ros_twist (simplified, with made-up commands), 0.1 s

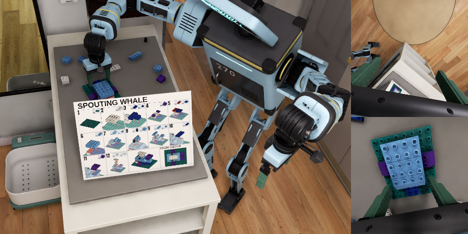R 446 -479 81, -1 0 -100, 94 -33 -1, 72. L 584 395 380, 0 0 -100, 100 -10 0, 110. Base. Camera 1285 542 1296, -55 -39 -74, -63 77 6

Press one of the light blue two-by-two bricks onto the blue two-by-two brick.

right_twist: {linear: {x: -0.068, y: -0.177, z: 0.068}, angular: {x: 0.01, y: 0.03, z: 0.30}}
right_gripper: {position: 0.043}
left_twist: {linear: {x: 0.000, y: 0.000, z: 0.000}, angular: {x: 0.00, y: 0.00, z: 0.00}}
left_gripper: {position: 0.110}
cmd_vel: {linear: {x: 0.000, y: 0.000}, angular: {z: 0.00}}
